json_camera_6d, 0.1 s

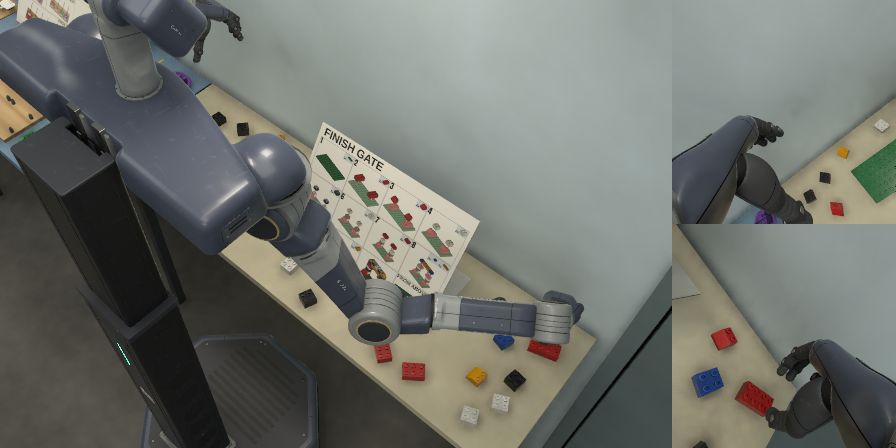R 434 214 1377, 15 64 76, 43 -73 53, 43, tips 15 18 124, 24 76 125, 6 76 125, -10 40 66, -22 39 60. L -269 -406 1536, 1 60 80, -73 54 -40, 96, tips 15 12 123, 21 -106 124, 4 -106 125, -13 -107 122, -28 -104 102. Base. Camera 1328, -1 -60 -80
{"right": {"position": [0.434, 0.214, 1.377], "rotation": [-0.891, -0.245, 0.382, 0.429, -0.731, 0.531], "gripper": 0.043, "thumb": [0.015, 0.018, 0.124], "index": [0.024, 0.076, 0.125], "middle": [0.006, 0.076, 0.125], "ring": [-0.010, 0.040, 0.066], "little": [-0.022, 0.039, 0.060]}, "left": {"position": [-0.269, -0.406, 1.536], "rotation": [0.679, 0.584, -0.445, -0.734, 0.545, -0.405], "gripper": 0.096, "thumb": [0.015, 0.012, 0.123], "index": [0.021, -0.106, 0.124], "middle": [0.004, -0.106, 0.125], "ring": [-0.013, -0.107, 0.122], "little": [-0.028, -0.104, 0.102]}, "base": [0.000, 0.000, 0.000]}

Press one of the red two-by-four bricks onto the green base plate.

{"right": {"position": [0.443, 0.230, 1.396], "rotation": [-0.889, -0.236, 0.392, 0.429, -0.727, 0.535], "gripper": 0.043, "thumb": [0.015, 0.018, 0.124], "index": [0.024, 0.076, 0.125], "middle": [0.006, 0.076, 0.125], "ring": [-0.010, 0.040, 0.066], "little": [-0.021, 0.039, 0.060]}, "left": {"position": [-0.270, -0.406, 1.536], "rotation": [0.679, 0.584, -0.446, -0.734, 0.545, -0.405], "gripper": 0.096, "thumb": [0.015, 0.012, 0.123], "index": [0.021, -0.106, 0.124], "middle": [0.004, -0.106, 0.125], "ring": [-0.013, -0.107, 0.122], "little": [-0.028, -0.104, 0.102]}, "base": [0.000, 0.000, 0.000]}
